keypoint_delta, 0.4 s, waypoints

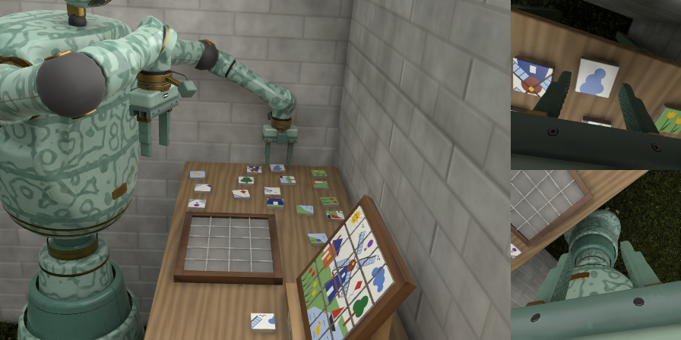R -182 401 1013, 0 100 -1, -35 -1 -94, 60. L 112 691 1655, -1 100 0, 99 1 10, 60. Base. Camera 1504, 2 40 91, 100 -5 0

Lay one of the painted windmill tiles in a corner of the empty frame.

R500500500 L499514501501500499501500499 B500500500
